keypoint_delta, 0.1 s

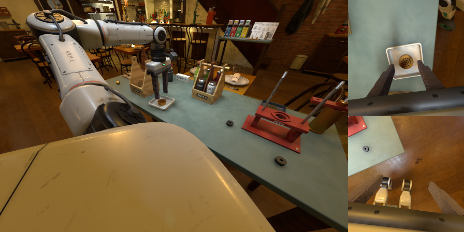R 368 132 -32, 0 100 0, 34 0 -94, 128. L -67 308 552, 0 100 0, -52 0 -85, 64. Base. Head 70 40. Camera 375, 0 64 77, 100 0 0

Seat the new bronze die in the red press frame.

R500500500 L499511500500500500500500500 B500500500 E500500
